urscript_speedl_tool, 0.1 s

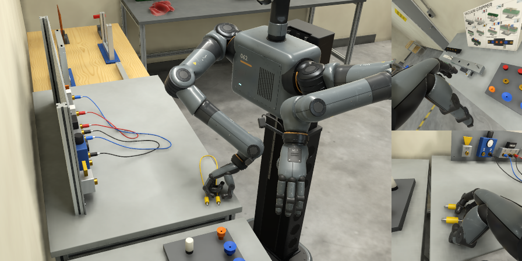R 95 1068 1213, -9 86 -49, -98 2 20, 11, tips 18 27 108, 26 65 109, 6 44 75, -13 40 67. L 240 772 895, 0 100 0, 13 0 99, 96, tips 17 13 122, 29 -106 123, 6 -107 125, -18 -107 121. Base. Camera 1075, 1 54 84, 100 -2 0

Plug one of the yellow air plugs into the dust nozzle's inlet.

speedl(in_tool([-0.010, -0.003, 0.023, 0.00, 0.00, 0.00]), a=5) # right
rq_move(227) # right
set_thumb([0.000, 0.000, 0.000]) # right
set_index([0.000, 0.000, 0.000]) # right
set_middle([0.000, 0.000, 0.000]) # right
set_ring([0.000, 0.000, 0.000]) # right
speedl(in_tool([0.000, 0.000, 0.000, 0.00, 0.00, 0.00]), a=5) # left
rq_move(0) # left
set_thumb([0.000, 0.000, 0.000]) # left
set_index([0.000, 0.000, 0.000]) # left
set_middle([0.000, 0.000, 0.000]) # left
set_ring([0.000, 0.000, 0.000]) # left
set_base([0.000, 0.000, 0.00])
